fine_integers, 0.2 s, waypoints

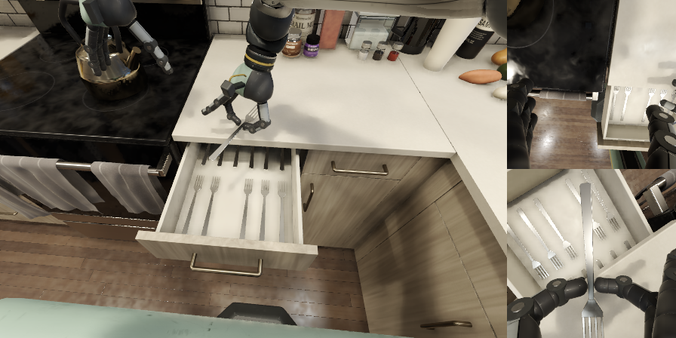R 537 72 202, -17 25 -95, 48 87 14, 6, tips 0 -14 129, 23 91 139, 0 11 130, -23 95 135. L 594 314 313, 0 0 -100, 0 -100 0, 126, tips 0 76 145, 23 -74 147, 0 -74 147, -23 -74 147. Camera 130 8 573, 61 5 -79, 8 -100 0
53731,7242,20227,-6901,-28110,-3033,633,0,-1353,12868,2303,9111,13851,0,1050,12953,-2303,9533,13543,59400,31416,31347,31402,-12,-41,12610,0,7574,14486,2303,-7409,14653,0,-7408,14653,-2303,-7408,14653

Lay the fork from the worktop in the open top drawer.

50699,8451,20255,-4612,-28554,-2649,261,0,-1162,12758,2303,9522,13518,0,812,12843,-2303,9512,13593,59404,31420,31353,31413,-10,-20,12610,0,7574,14486,2303,-7409,14653,0,-7409,14653,-2303,-7408,14653
